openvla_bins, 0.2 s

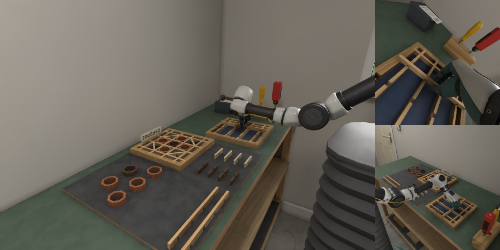R 291 -2 1170, 3 90 44, 45 -40 80, 3, tips 15 39 125, 20 58 126, 3 56 126, -10 40 66, -21 39 59. Base. Camera 469, -2 -93 -36

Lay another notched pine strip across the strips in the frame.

128 128 128 128 128 128 0 128 128 128 128 128 128 128 128 128 128 128 128 128 128 128 128 128 128
